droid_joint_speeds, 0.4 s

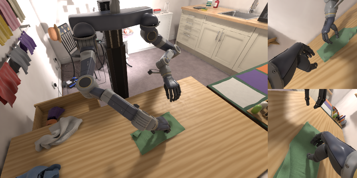R joints 8 72 -84 38 113 -66 -77, 584 14 804, 0 3 -100, -9 100 3, 40, tips 15 19 124, 21 74 125, 4 74 126, -13 75 122, -28 76 109. L joints 83 51 -115 126 -2 -51 56, 462 170 872, 42 -7 -91, -89 14 -42, 29, tips 15 -25 125, 21 -69 126, 4 -69 125, -13 -70 122, -28 -72 109. Torso joints 529. Base. Camera 872 -241 1449, -69 28 -67, 40 92 -3

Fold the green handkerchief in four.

[-0.03, -0.04, 0.01, -0.06, -0.01, 0.01, -0.05, 0.58, 0.000, 0.000, 0.000, 0.000, 0.000, 0.000, 0.000, 0.000, 0.000, 0.000, 0.000, 0.000, 0.000, 0.000, 0.000, 0.00, 0.00, 0.00, 0.00, 0.00, 0.00, 0.00, 0.70, 0.000, 0.000, 0.000, 0.000, 0.000, 0.000, 0.000, 0.000, 0.000, 0.000, 0.000, 0.000, 0.000, 0.000, 0.000, 0.000, 0.000, 0.000, 0.000]
